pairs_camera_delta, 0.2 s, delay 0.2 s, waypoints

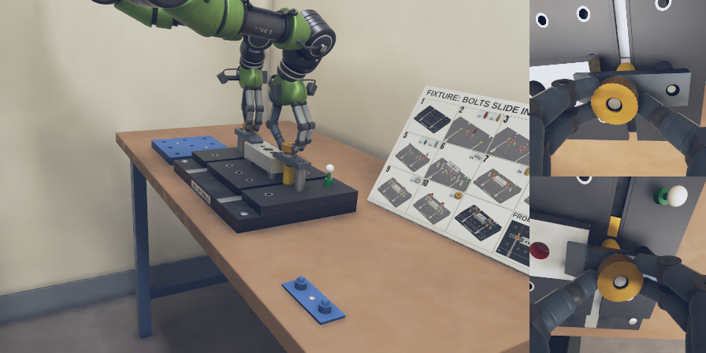R 55 -71 1040, 6 97 22, 72 11 -68, 28, tips 0 -23 145, 12 21 146, -12 23 147. L -37 -133 1206, -1 98 18, -27 -18 95, 27, tips 0 22 144, 12 -23 146, -12 -22 146. Base. Camera 413, 5 -94 -33

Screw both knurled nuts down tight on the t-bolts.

R: position x=-1 y=+0 z=-1 rotation rx=-0.7 ry=+18.0 rz=+5.8 grip=-15 thumb thumb_x=+0 thumb_y=+20 thumb_z=-8 index index_x=+0 index_y=-15 index_z=-6 middle middle_x=+0 middle_y=-19 middle_z=-7 | L: position x=-1 y=-2 z=-1 rotation rx=-1.0 ry=+16.8 rz=+5.9 grip=-14 thumb thumb_x=+0 thumb_y=-19 thumb_z=-8 index index_x=+0 index_y=+18 index_z=-6 middle middle_x=+0 middle_y=+17 middle_z=-6 | base forward=-1 left=+0 turn_left=+0.0
